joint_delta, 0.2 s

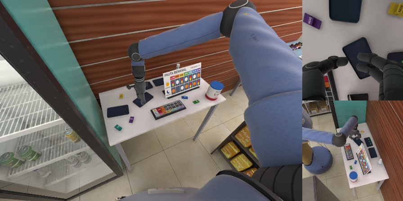R joints 100 26 -114 104 -69 4 164, 731 -79 42, -1 0 -100, 100 6 -1, 22, tips 0 -23 159, 15 22 160, -15 22 160. Torso joints 646. Base. Camera 135 -21 687, 66 -14 -74, -21 -98 0

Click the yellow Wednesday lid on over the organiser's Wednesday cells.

R493455506442504513518501t500500500i500500500m500500501 T498 B500500500
